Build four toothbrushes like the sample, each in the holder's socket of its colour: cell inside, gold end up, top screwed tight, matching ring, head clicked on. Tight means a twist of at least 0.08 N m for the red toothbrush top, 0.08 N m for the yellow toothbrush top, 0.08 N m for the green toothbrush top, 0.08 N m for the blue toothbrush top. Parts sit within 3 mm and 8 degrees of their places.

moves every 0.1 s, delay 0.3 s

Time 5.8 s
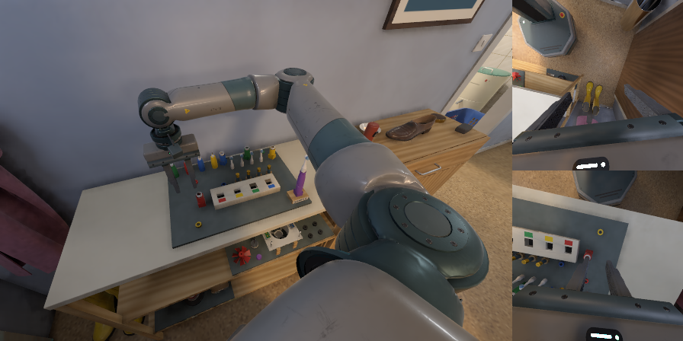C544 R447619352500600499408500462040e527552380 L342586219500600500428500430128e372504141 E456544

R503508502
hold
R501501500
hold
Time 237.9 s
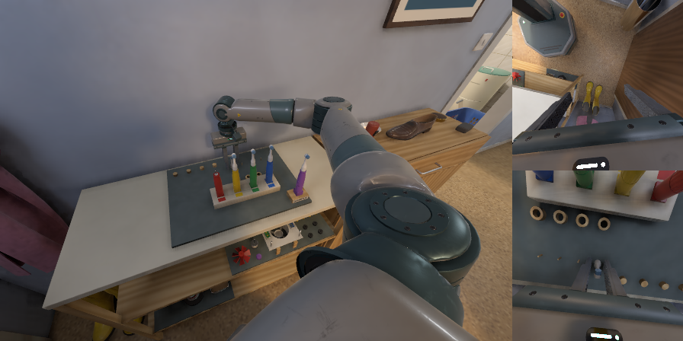C544 R474643404500600500407500464029e555568378 L342585219500600500428500430128e372503141 E456544

hold
R501498499
R501492499
R501483498
R499471491
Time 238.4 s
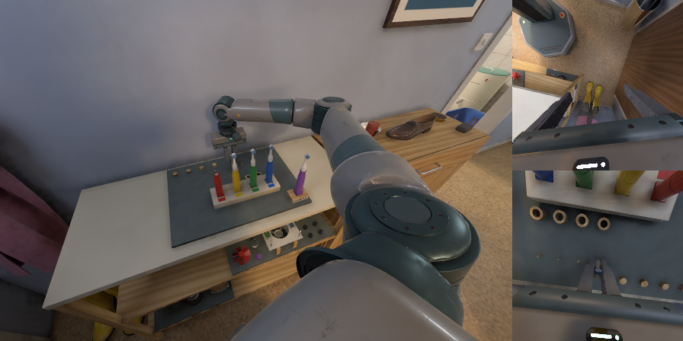C544 R473643404500600500407500464015e554568378 L342585219500600500428500430128e372503141 E456544

R498460481
R496453468
R495452457
R493453450
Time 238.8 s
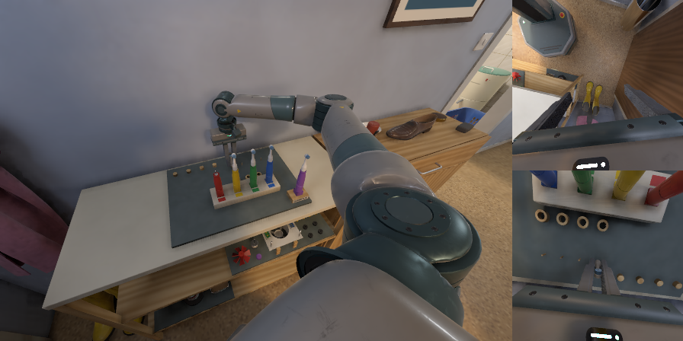C544 R473635401500600500407500464015e555565378 L342585219500600500428500430128e372503141 E456544

R493454447
R493456445e489482503
R493457444499501500500
R493460445
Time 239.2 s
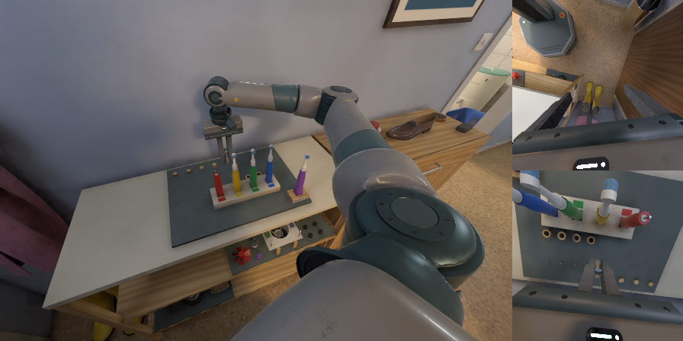C544 R471619386500600501407500464015e555560379 L342585220500600500428500430128e372503141 E456544

R493465449
R495476461
R497488473
R499497486
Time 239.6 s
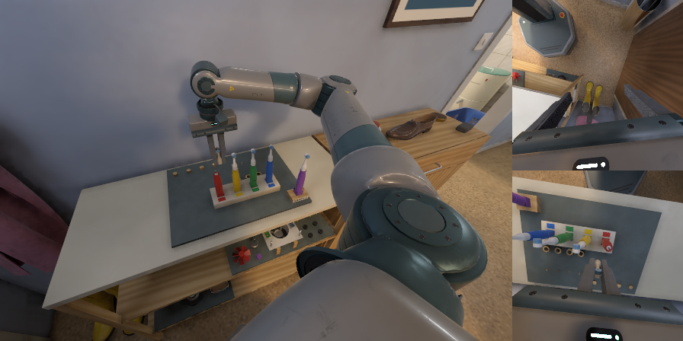C544 R468605368499600501406500465015e551554380 L342585220500600500428500430128e372503141 E456544

R500501494
R501503498
R501503499
hold
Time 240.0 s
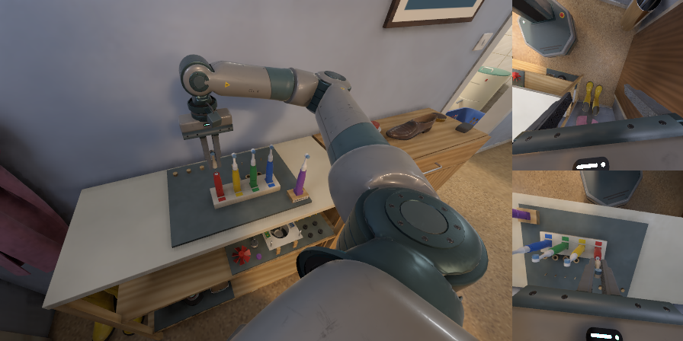C544 R467602361500600500406500465015e548553380 L342585220500600500428500430128e372503141 E456544

R501501500
hold
hold
hold
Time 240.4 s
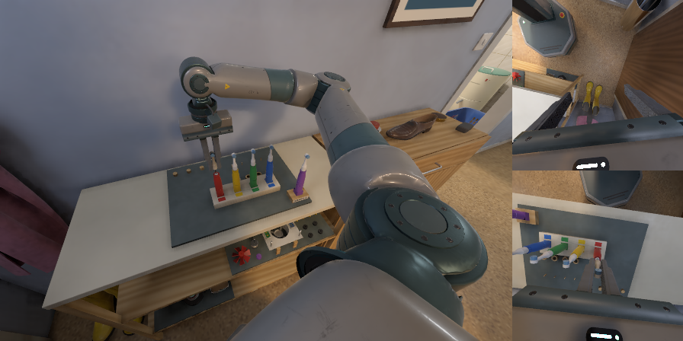C544 R467603361500600500406500465015e548553380 L342585220500600500428500430128e372503141 E456544

R501502500
R501504500
R501505500
R501505500
R501504499
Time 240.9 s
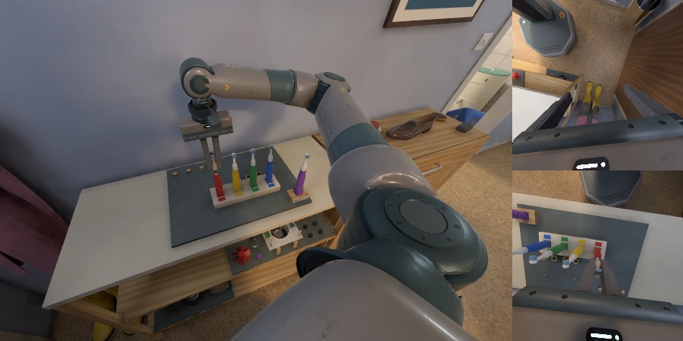C544 R467604361500600500406500465015e548554380 L342585220500600500428500430128e372503141 E456544

R502504499
R502503500
R501503500
R501502500
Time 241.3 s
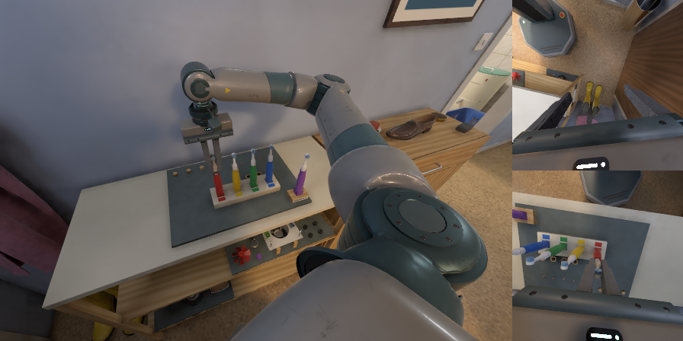C544 R467606361500600500406500465015e548555380 L342585220500600500428500430128e372503141 E456544

hold
hold
R501504500
R501508500
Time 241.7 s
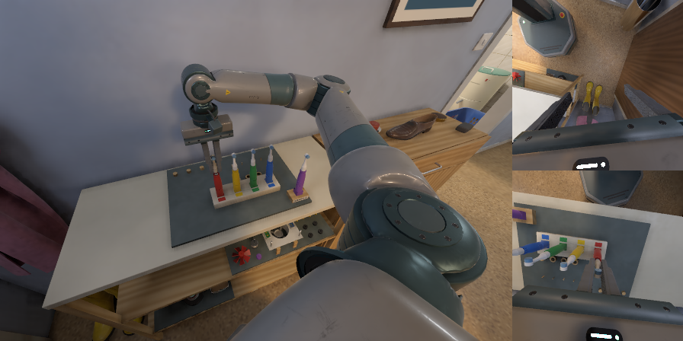C544 R467607361500600500406500465015e549555380 L342585220500600500428500430128e372503141 E456544

R501511500
R501512499
R502511499
R502511499
R501506500
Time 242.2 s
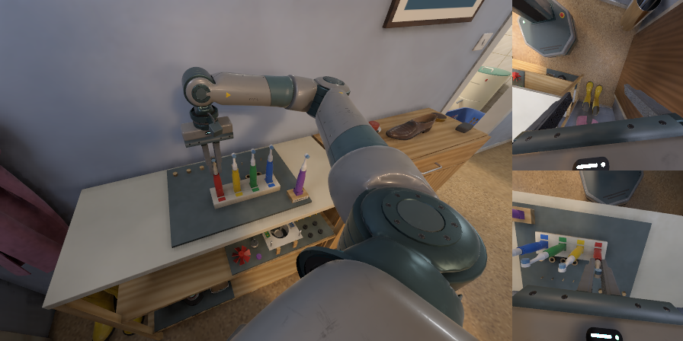C544 R467609361500600500406500465015e549556381 L341585220500600500428500430128e372503141 E456544

R501500500
R501497500
R502494500
hold
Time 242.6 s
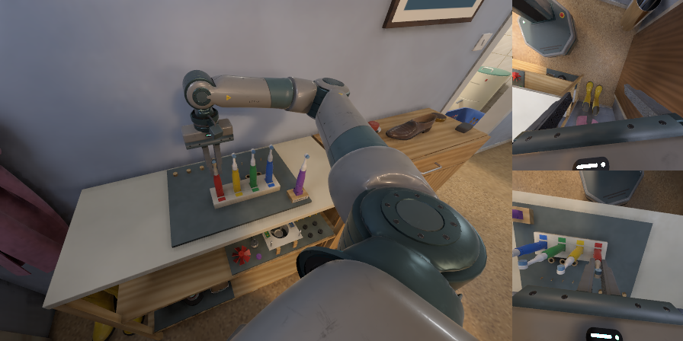C544 R467610361500600500406500465015e549557381 L341585220500600500428500430128e372503142 E456544

R502494499
hold
hold
hold
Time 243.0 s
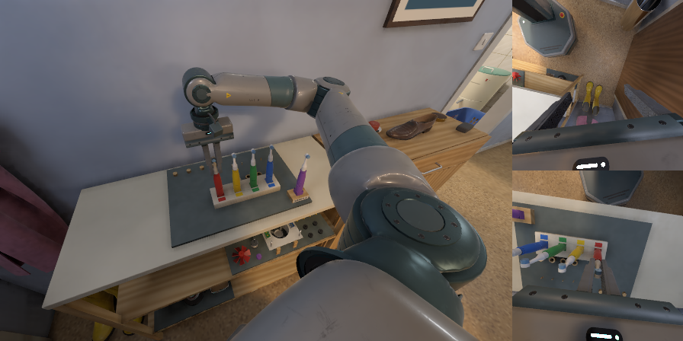C544 R467608361500600500406500465015e549556380 L342585220500600500428500430128e372503141 E456544

R500503500
R501505500500500500514
R501505499
hold
hold
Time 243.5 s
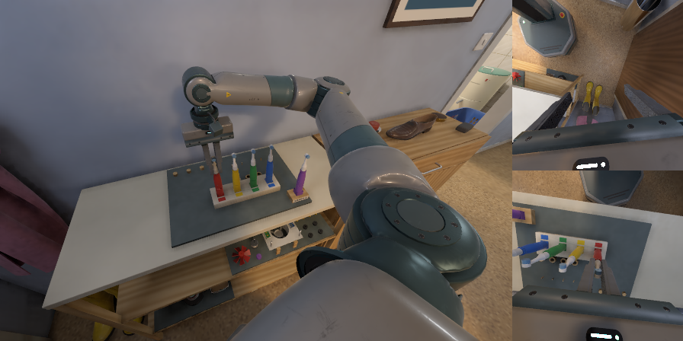C544 R467609361500600500406500465015e549556380 L342585220500600500428500430128e372503141 E456544

R501499500
R501494500
R501486500
R501473500e497484501
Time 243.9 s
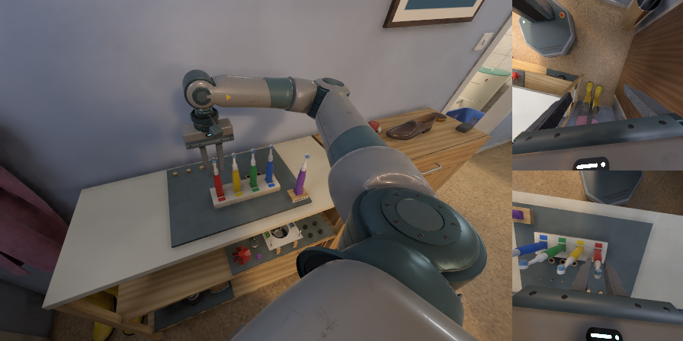C544 R467610361500600500406500465029e549557380 L342585220500600500428500430128e372503141 E456544

R501461499500500500540
R501452500500500500540e494468500
R504447499500500500521e499462499
R513449501e511458497
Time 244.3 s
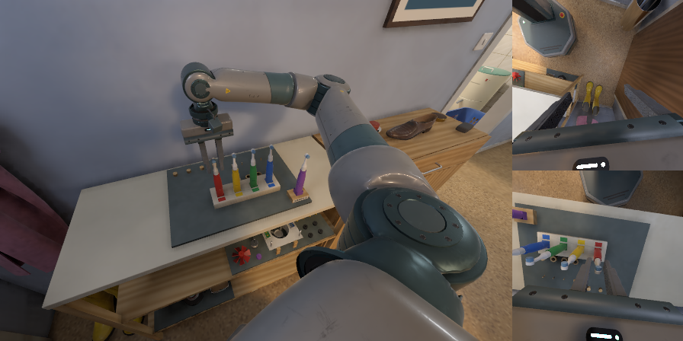C544 R467602361500600500406500465049e548552380 L342585220500600500428500430128e372503141 E456544

R523455502e520464495
R529465504e524475494
R529474504
R523484503
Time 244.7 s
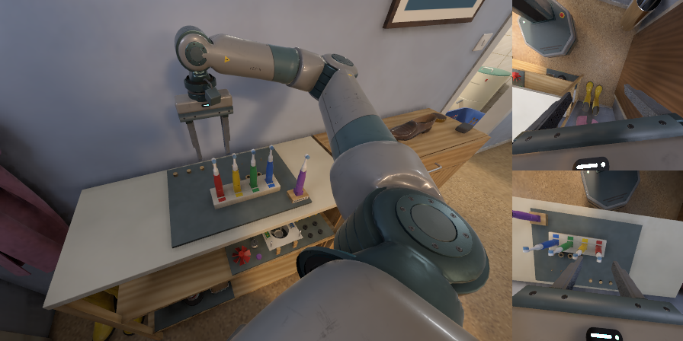C544 R471586361500600500406500465070e551540380 L342586220500600500428500430128e372503141 E456544

R514491502
R507496500
hold
hold
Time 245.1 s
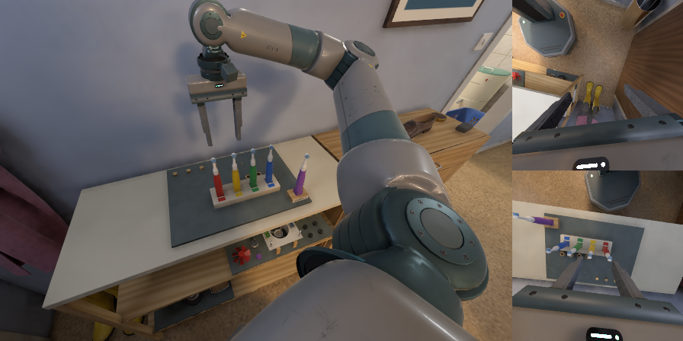C544 R478579363499600500406499465070e558536378 L341585220500600500428500430128e372503141 E456544

hold
hold
hold
hold
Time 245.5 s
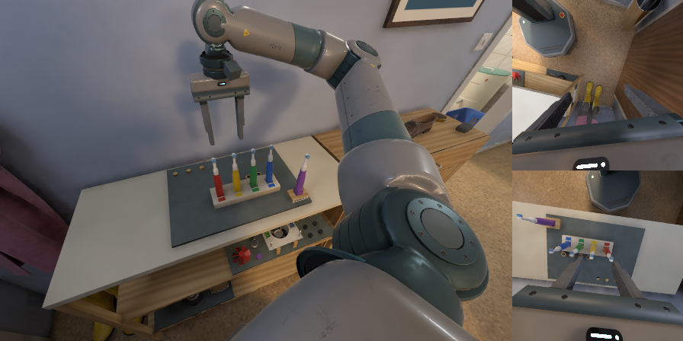C544 R479578363500600500406500465070e559536378 L341585220500600500428500430128e372503141 E456544

hold
hold
hold
hold
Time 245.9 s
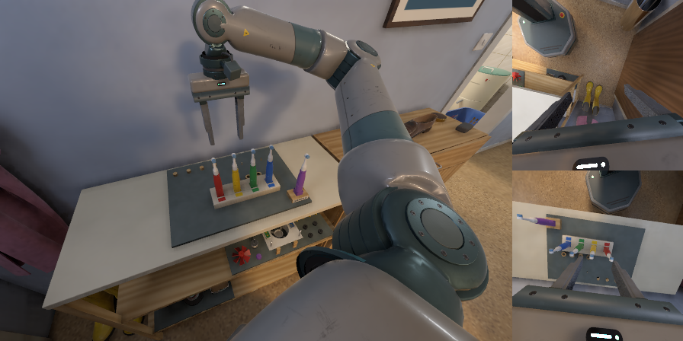C544 R479578363500600500406500465070e559536378 L342585220500600500428500430128e372503141 E456544

hold
hold
hold
hold
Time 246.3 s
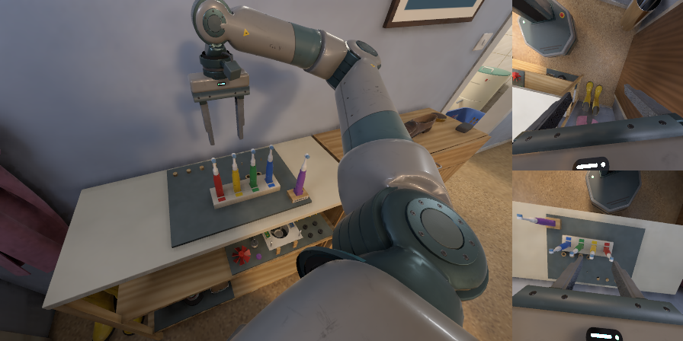C544 R479578363500600500406500465070e559536378 L342585220500600500428500430128e372503141 E456544

done
